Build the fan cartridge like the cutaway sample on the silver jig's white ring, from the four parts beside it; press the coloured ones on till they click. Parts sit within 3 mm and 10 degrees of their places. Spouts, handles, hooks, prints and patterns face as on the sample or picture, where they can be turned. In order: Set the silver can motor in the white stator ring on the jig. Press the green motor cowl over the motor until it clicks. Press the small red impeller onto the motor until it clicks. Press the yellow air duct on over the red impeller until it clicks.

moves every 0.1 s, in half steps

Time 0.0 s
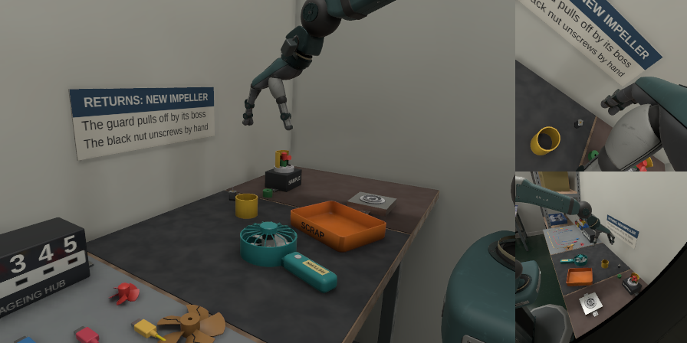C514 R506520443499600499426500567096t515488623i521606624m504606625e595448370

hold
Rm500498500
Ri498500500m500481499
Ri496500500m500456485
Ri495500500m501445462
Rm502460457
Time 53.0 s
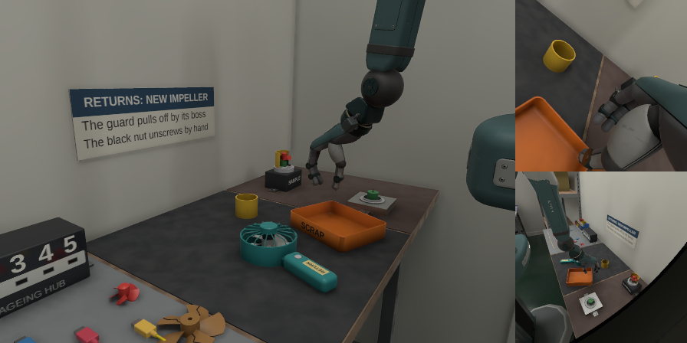C514 R537553438504600501434502575035t515522624i521572625m504572625e571414402

R411502432498472502500
R411500430498472502500
R411500430498472502500
R412500428500472502500
R414502427498474502500
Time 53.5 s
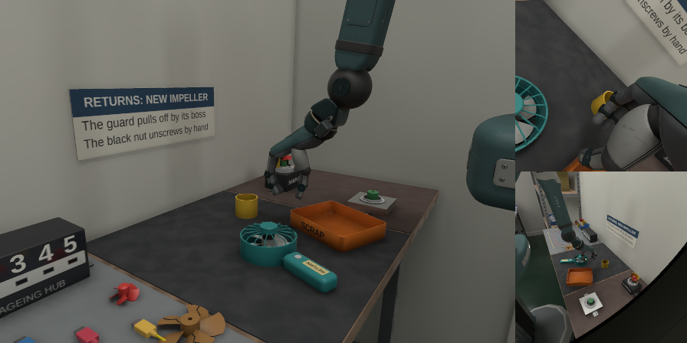C514 R515553421503600501416501555035t515522624i521572625m504572625e560415393

R416502425498474502500
R416500425498476502500
R418500425498476502500
R418500425498476502500
R419500422498478502500
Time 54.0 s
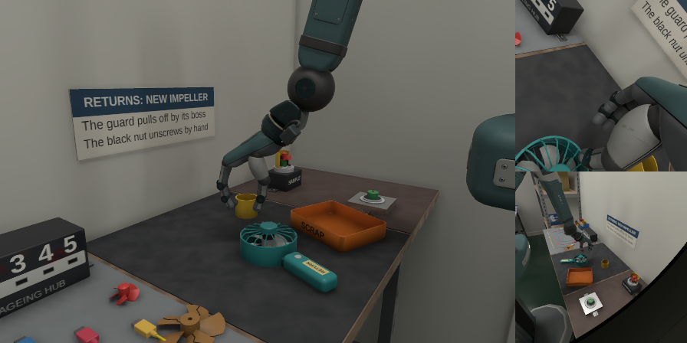C514 R493553402501600501406501534035t515522624i521572625m504572625e551418383

R419500422498480502500
R421502422498480500500
R424500423498480500500
R424500423498482502500
R424500423498484502500
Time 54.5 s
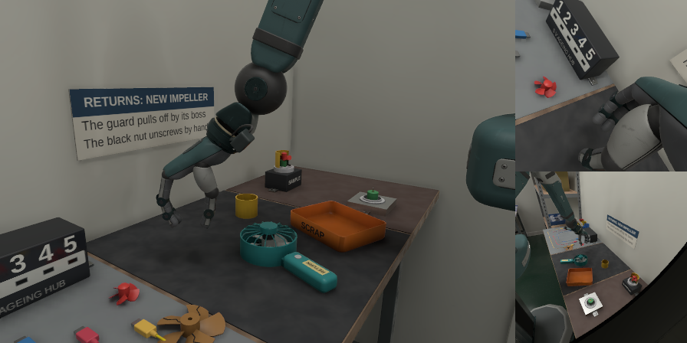C514 R472553382501600501401501516035t515522624i521572625m504572625e543423374

R426502423498484502500
R428508423498484502500
R435514429500486502500
R457522449500490500500
R478526470
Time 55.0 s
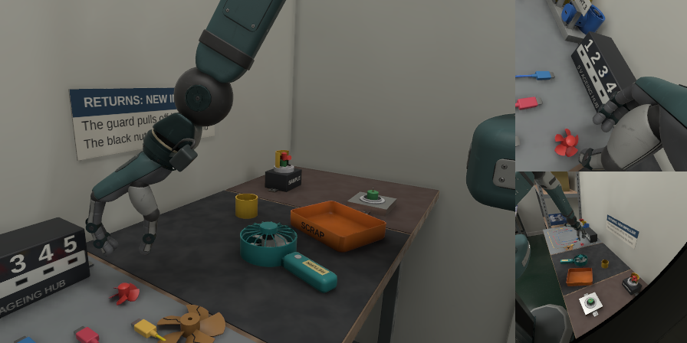C514 R454556365501600500400501503035t515522624i521572625m504572625e534432365

R491520487498498502500
R499512494
hold
R500502500500500500500
hold
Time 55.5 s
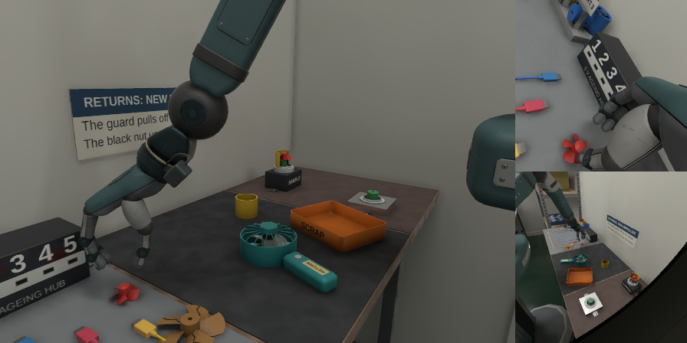C514 R453559363500600500400500502035t515522624i521572625m504572625e533434365

hold
R500512502t500505500i500496500m500495500
R500526502
R500534502
R500534502t500503499
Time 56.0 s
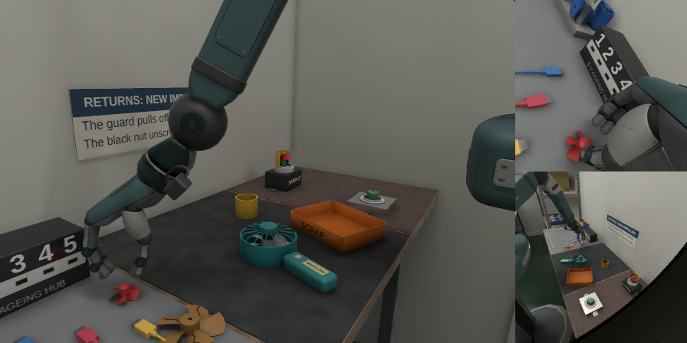C514 R453564363500600500400500502027t515526624i521569625m504568625e530437365

R502528500t501511497i500494499m500496499
R500522500t500503500i500499500m500499500
R500514500t501508498i500495499m500497499
R500506500t500494502i500502501m500501501
hold
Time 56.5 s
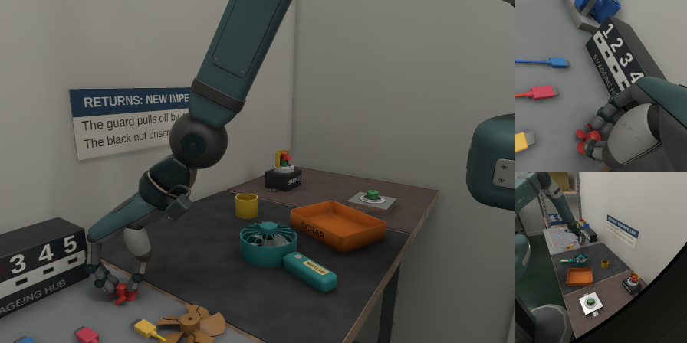C514 R453569363500600500400500502016t516534623i521564625m504565625e528441365

Ri500502501
Rm500502500
hold
hold
hold
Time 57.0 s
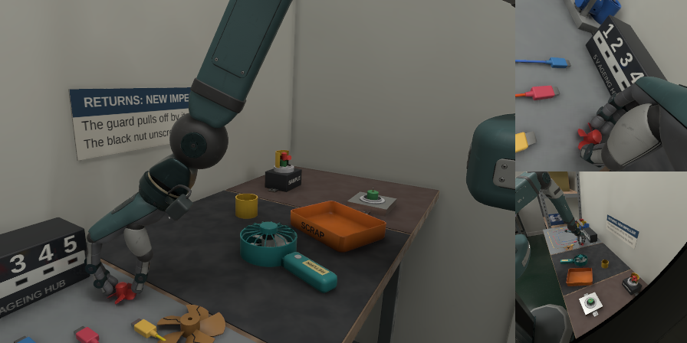C514 R453569363500600500400500502025t515527625i521567625m504567625e528441365

hold
hold
R500498502
R500480502
R500462500
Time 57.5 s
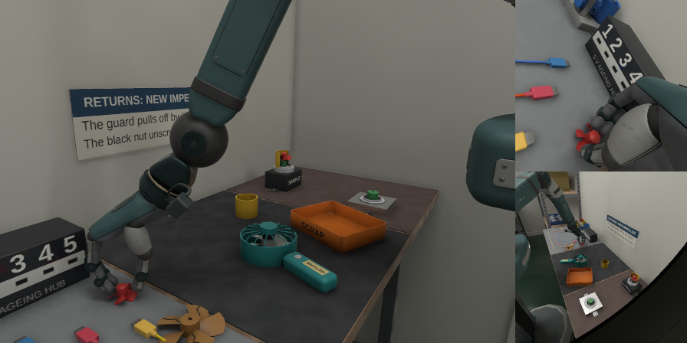C514 R453568363500600500400500503025t515527625i521567625m504567625e529440365

R500456500
R502462500
R500476500
R500488500
R500496500
